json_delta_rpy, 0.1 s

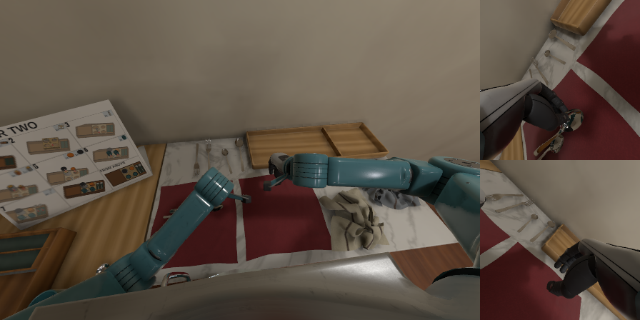R 401 -165 928, 0 0 -100, 100 -1 0, 30, tips 15 24 124, 21 69 126, 4 69 125. L 366 53 871, -20 19 -96, -98 -5 20, 1, tips 15 -41 123, 21 -57 125, 4 -57 125. Base. Camera 127 -9 1402, 60 -8 -79, -13 -99 0

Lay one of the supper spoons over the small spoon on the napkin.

{"left": {"grip": 0.05}}
